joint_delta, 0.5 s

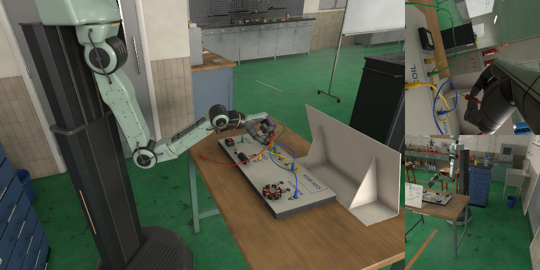R joints -23 5 120 18 -59 -59, 605 283 171, 70 6 -71, 25 91 32, 0, tips 22 43 128, 25 66 131, 8 54 76, -13 52 68. Torso joints 680. Base. Camera 758 -650 700, -40 78 -48, 90 43 -5

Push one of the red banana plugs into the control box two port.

R520580310651481124500t502518490i504482487m500499501r500500500
